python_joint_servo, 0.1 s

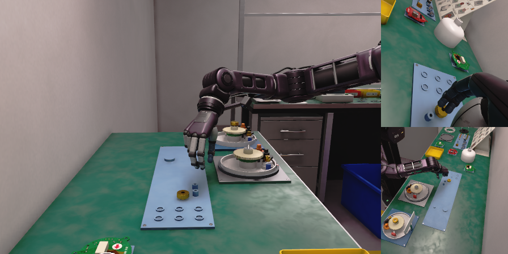R joints 63 42 -63 91 90 -64 -28, 526 -91 77, -3 5 -100, 37 93 4, 36, tips 12 15 104, 20 64 105, 5 64 105, -8 33 55, -18 33 49. Torso joints 594. Base. Camera 445 591 332, 16 -96 -24, -99 -16 -1
arm.servo_j([1.105, 0.733, -1.105, 1.581, 1.573, -1.109, -0.492])
arm.gripper.move(0.036)
arm.move_thumb(0.012, 0.015, 0.104)
arm.move_index(0.020, 0.064, 0.105)
arm.move_middle(0.005, 0.064, 0.105)
arm.move_ring(-0.008, 0.033, 0.055)
arm.move_little(-0.018, 0.033, 0.049)
torso.move(0.594)
base.move(0.000, 0.000, 0.000)

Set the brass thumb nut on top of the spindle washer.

arm.servo_j([1.146, 0.562, -1.135, 1.379, 1.552, -1.135, -0.607])
arm.gripper.move(0.037)
arm.move_thumb(0.013, 0.015, 0.104)
arm.move_index(0.020, 0.063, 0.105)
arm.move_ring(-0.008, 0.034, 0.056)
